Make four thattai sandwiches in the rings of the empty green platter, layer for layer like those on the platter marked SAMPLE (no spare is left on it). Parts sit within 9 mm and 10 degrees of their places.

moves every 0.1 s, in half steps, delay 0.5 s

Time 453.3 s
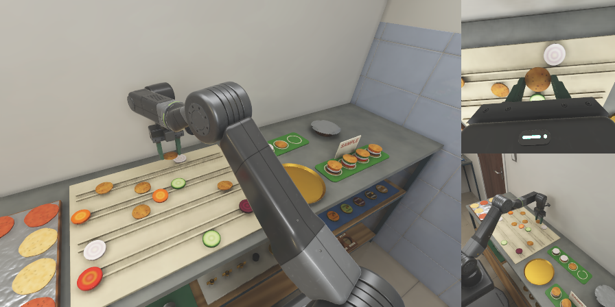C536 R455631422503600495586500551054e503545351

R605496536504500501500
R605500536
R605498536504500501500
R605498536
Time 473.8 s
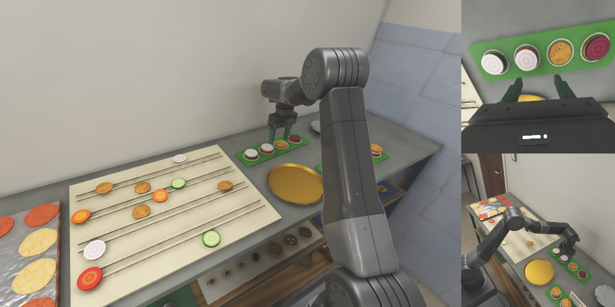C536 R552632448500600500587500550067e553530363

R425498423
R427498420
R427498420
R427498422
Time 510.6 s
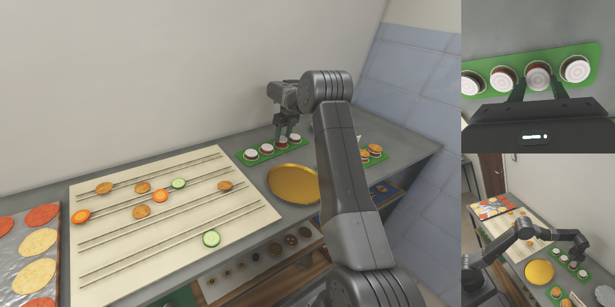C536 R564639468500600500586500550050e559548381

hold
hold
hold
hold
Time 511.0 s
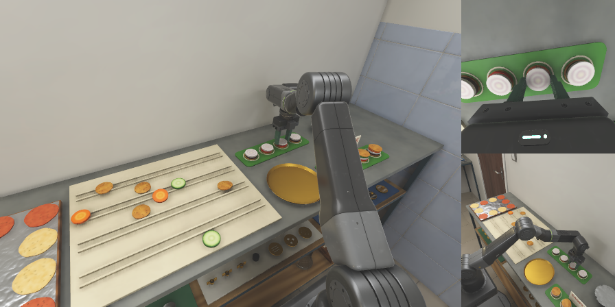C536 R564643468500600500586500550050e559550382

hold
R500490498
R497478496
R488464488502500500500
R472456476502500500497
R451458459502500502500
R431468446505500503500
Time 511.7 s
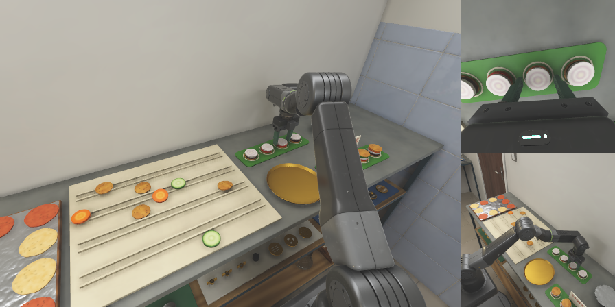C536 R564643468500600500586500550065e559550382

R422480439
R417488436502500502500
R417494436505500503500
R417496436505500503500
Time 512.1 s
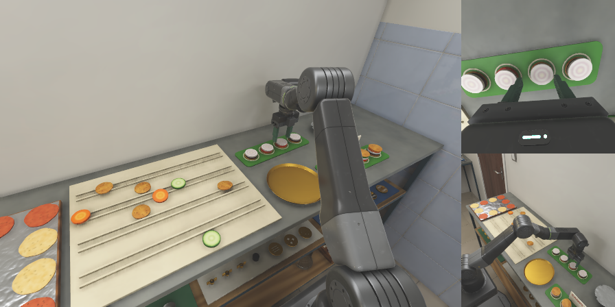C536 R560635465500600501586500550065e557542376

R417498436505500503500
R417498436
R419498434502500502500
R417498436505500503500
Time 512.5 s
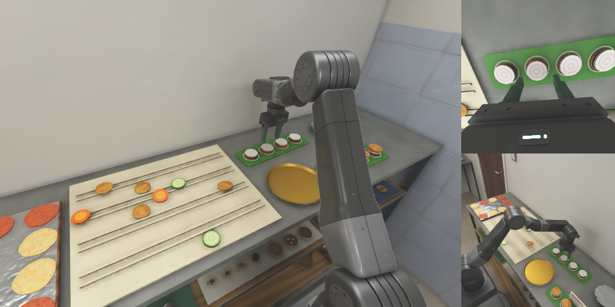C536 R543632452498600504586500550062e550532364

R417498436505500503500
R419498436505500503500
R419498436
R419498436503500504500
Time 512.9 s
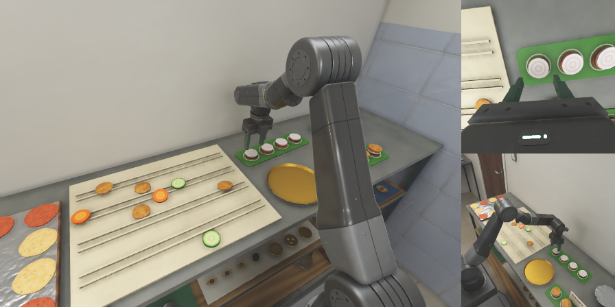C536 R525631438496600507586500550062e543525354

R418498438505500503500
R419498436505500503500
R419498436
R419498436503500504500
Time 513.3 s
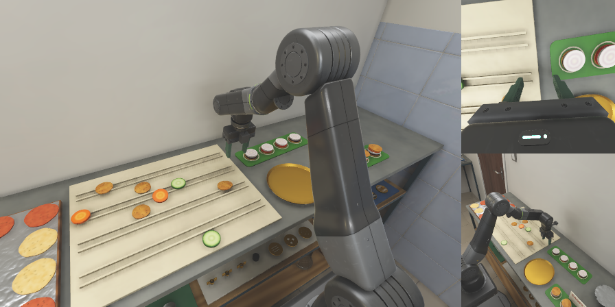C536 R507631424494599511587500550062e536521344

R418500438505498503500
R419500436505500503500
R419502436505500503500
R421506437
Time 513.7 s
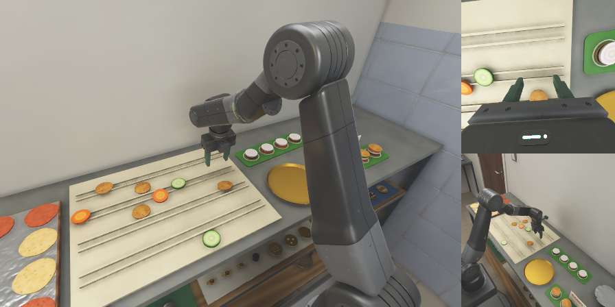C536 R491631412493599513587500550062e531520338

R424512441503500504500
R429516444505500503500
R442518452
R458520466502500502500
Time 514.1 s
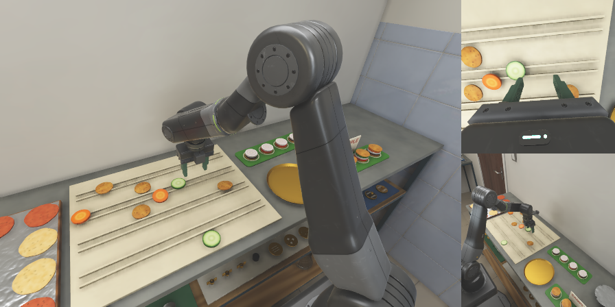C536 R471632396491598517587500550062e523520328

R475516480
R488508488
R497502496
R502500500
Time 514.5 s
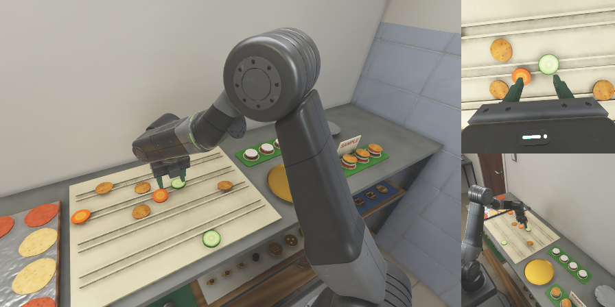C536 R456634385490598519587499550062e517522324

hold
hold
hold
hold
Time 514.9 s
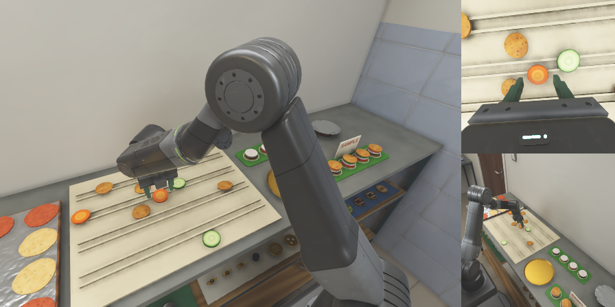C536 R449638380489597520587499550062e512524322

R504498499
R506498501
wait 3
R502514502500500502497
R501530506
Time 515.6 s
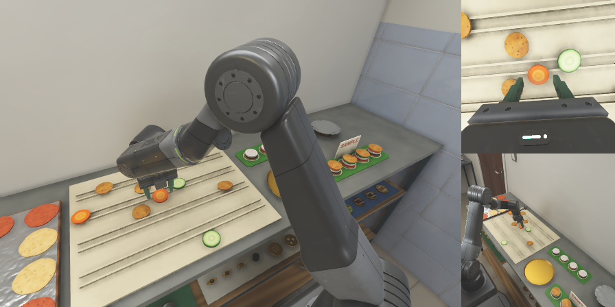C536 R449638380489597520587499550062e512524322

R499528506
R500514502
R502506500500500500497
hold
